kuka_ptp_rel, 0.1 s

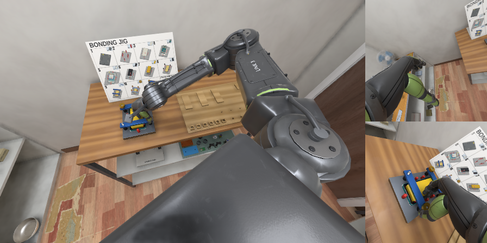R joints 89 41 -112 116 40 -58 80, 471 -110 72, 0 0 -100, 97 25 0, 43, tips 13 16 124, 23 74 125, 6 74 125, -10 40 66, -21 39 60. L joints 125 70 -73 100 92 -106 30, 403 371 476, 0 0 -100, -100 0 0, 96, tips 15 12 123, 21 -106 124, 4 -106 125, -13 -107 122, -28 -104 102. Torso joints 420. Base. Head -37 56. Camera 80 -41 577, 44 -33 -83, -60 -80 0

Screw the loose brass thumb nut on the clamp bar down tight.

R: PTP_REL {A1 -0.05, A2 0.52, A3 -0.08, A4 0.23, A5 -0.13, A6 0.16, A7 -0.20}
R: GRIP(38.9)
R: SET_thumb({thumb_x -1.6, thumb_y -1.0, thumb_z -0.6})
L: PTP_REL {A1 -0.05, A2 0.00, A3 -0.03, A4 -0.07, A5 -0.03, A6 0.06, A7 -0.06}
SET_base({forward 0.1, left 0.5, turn_left 0.04})
